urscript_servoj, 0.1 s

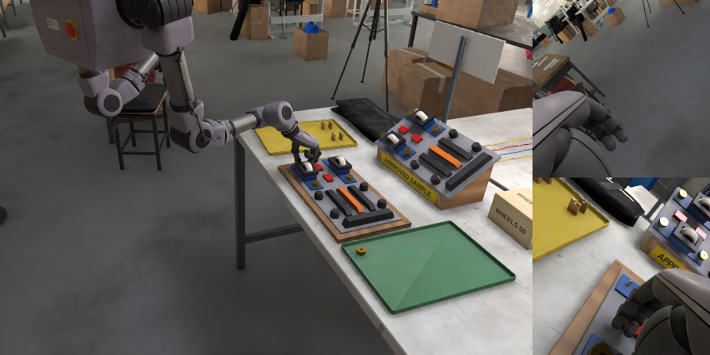R joints 7 -3 80 -25 -56 37, 521 -296 44, 0 -1 -100, 87 -49 1, 23, tips 8 33 122, 23 72 126, 5 72 125, -11 40 66, -27 38 59. L joints 3 -8 119 -28 -89 28, 442 300 217, 0 0 -100, -79 -61 0, 60, tips 15 -9 124, 24 -84 125, 5 -84 125, -11 -40 66, -27 -38 60. Torso joints 597. Base. Camera -609 -1061 773, 67 55 -50, 64 -76 2
servoj([0.1245, -0.0605, 1.3924, -0.4340, -0.9687, 0.6440]) # right
rq_move(193) # right
set_thumb([0.008, 0.033, 0.122]) # right
set_index([0.023, 0.072, 0.126]) # right
set_middle([0.005, 0.072, 0.125]) # right
set_ring([-0.011, 0.040, 0.066]) # right
set_little([-0.027, 0.038, 0.059]) # right
servoj([0.0474, -0.1405, 2.0740, -0.4967, -1.5565, 0.4816]) # left
rq_move(96) # left
set_thumb([0.015, -0.009, 0.124]) # left
set_index([0.024, -0.084, 0.125]) # left
set_middle([0.005, -0.084, 0.125]) # left
set_ring([-0.011, -0.040, 0.066]) # left
set_little([-0.027, -0.038, 0.060]) # left
set_torso([0.597])
set_base([0.000, 0.000, 0.0000])

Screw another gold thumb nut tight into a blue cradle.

servoj([0.1014, -0.0809, 1.4218, -0.4224, -0.9656, 0.5958]) # right
rq_move(146) # right
set_thumb([0.011, 0.015, 0.125]) # right
set_index([0.023, 0.072, 0.125]) # right
set_little([-0.027, 0.037, 0.059]) # right
servoj([0.0466, -0.1354, 2.0760, -0.4930, -1.5586, 0.4825]) # left
set_middle([0.005, -0.085, 0.125]) # left
set_ring([-0.011, -0.040, 0.065]) # left
set_base([0.000, 0.000, 0.0006])
